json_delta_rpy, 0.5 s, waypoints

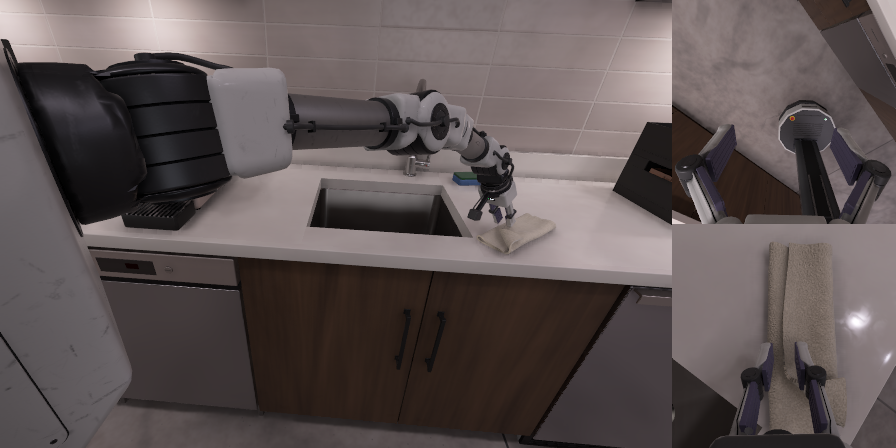R 30 -1037 46, -16 -54 -82, -99 10 13, 23. L 680 247 329, 0 0 -100, 0 -100 0, 96. Camera -233 -177 448, 64 -58 -50, -66 -75 4

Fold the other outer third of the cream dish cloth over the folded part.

{"right": {"position": {"x": -14.2, "y": 0.8, "z": 16.8}, "rotation": {"roll": 0.6, "pitch": -14.3, "yaw": 2.1}, "grip": 0.30}, "left": {"position": {"x": -0.3, "y": 0.1, "z": 0.1}}}
